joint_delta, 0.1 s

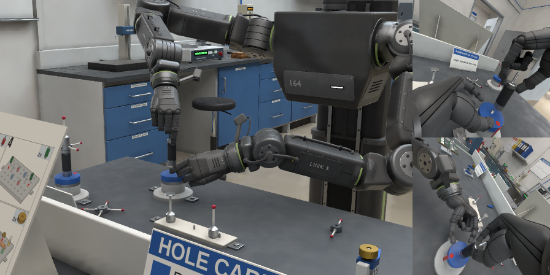R joints 114 55 -124 116 85 -36 18, 499 -161 131, 0 -1 -100, 71 70 -1, 7, tips 13 25 104, 14 52 105, 5 38 53, -9 36 47, -18 35 43. L joints 31 15 -51 97 41 -35 66, 503 -130 69, -12 -90 -42, -99 13 0, 21, tips 12 -16 105, 13 -62 105, 5 -36 63, -8 -34 55, -18 -32 50. Torso joints 692. Base. Camera 1348 604 416, -76 -60 -24, -62 78 1

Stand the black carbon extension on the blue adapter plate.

R500500500500500500500493t501513496i501487496m500500500r500500500l501499501 L495464498481465496510501t500501500i500500500m500500501r500500499l500500500 B500500500
